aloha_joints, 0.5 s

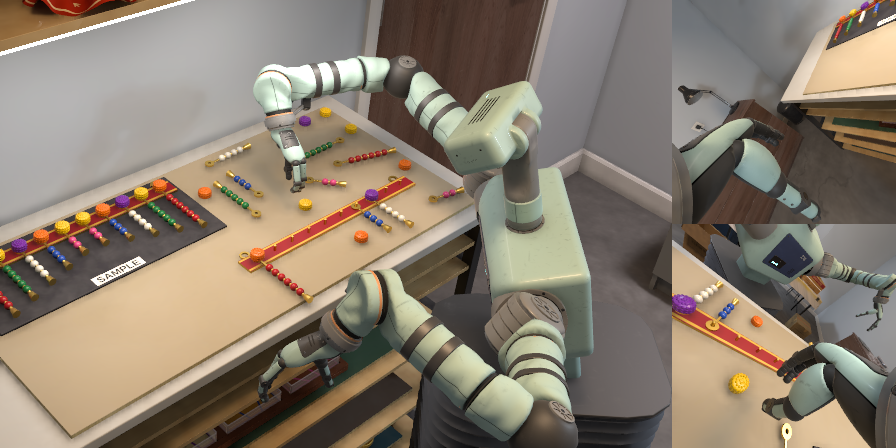R joints 105 81 -84 83 -74 110 53, 518 -289 85, -1 0 -100, -44 90 0, 33, tips 13 17 105, 18 62 106, 4 62 105. L joints 137 111 -95 123 115 -98 87, 476 373 182, 0 0 -100, -96 -29 0, 81, tips 13 10 103, 18 -89 104, 3 -90 105. Torso joints 133. Base. Camera 485 1325 1227, -3 -79 -61, -100 -3 9
[2.384, 1.938, -1.666, 2.150, 2.008, -1.703, 1.512, 1.00, 0.013, 0.010, 0.103, 0.018, -0.089, 0.104, 0.003, -0.090, 0.105, 1.830, 1.406, -1.458, 1.447, -1.296, 1.919, 0.931, 0.41, 0.013, 0.017, 0.105, 0.018, 0.062, 0.106, 0.004, 0.062, 0.105, 0.133, 0.000, 0.000, 0.000]

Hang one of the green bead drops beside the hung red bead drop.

[2.384, 1.937, -1.666, 2.149, 2.008, -1.703, 1.512, 1.00, 0.013, 0.010, 0.103, 0.018, -0.089, 0.104, 0.003, -0.090, 0.105, 1.785, 1.428, -1.434, 1.422, -1.185, 1.431, 1.646, 0.41, 0.013, 0.017, 0.105, 0.018, 0.062, 0.106, 0.004, 0.062, 0.105, 0.133, 0.000, 0.000, 0.000]
